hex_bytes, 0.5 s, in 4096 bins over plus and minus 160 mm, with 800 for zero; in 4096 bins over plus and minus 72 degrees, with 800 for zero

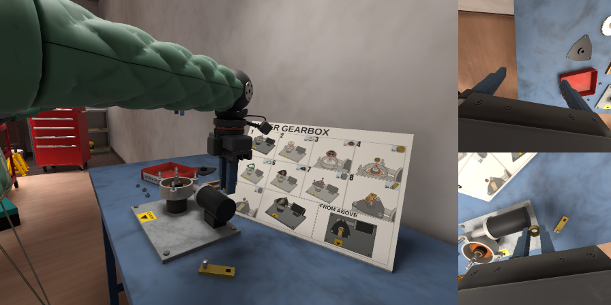R 2 185 476, -1 100 0, 51 1 -86, 20. L -259 59 1184, 0 100 0, 44 0 -90, 110. Camera 1183, 1 22 98, 100 -3 0

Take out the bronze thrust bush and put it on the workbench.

90AB52C3F8067F9844E8E7FC8037FC800800800000
